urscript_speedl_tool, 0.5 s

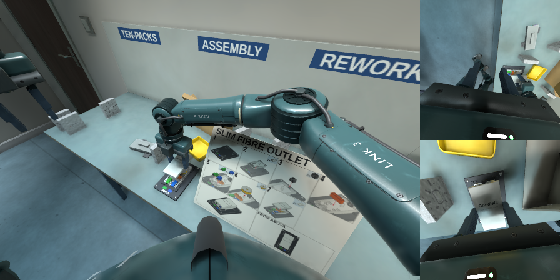R -113 434 350, 0 100 -1, 89 0 -46, 55. L -382 198 279, 1 100 1, 64 -1 77, 45. Base. Head 0 43. Camera 523, 0 68 73, 100 0 0

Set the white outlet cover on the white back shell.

speedl(in_tool([-0.003, -0.007, 0.056, 0.00, 0.00, 0.08]), a=5) # right
rq_move(135) # right
speedl(in_tool([0.000, 0.000, 0.000, 0.00, 0.00, 0.00]), a=5) # left
rq_move(151) # left
set_base([0.000, 0.000, 0.000])
set_head([0.00, 0.00])
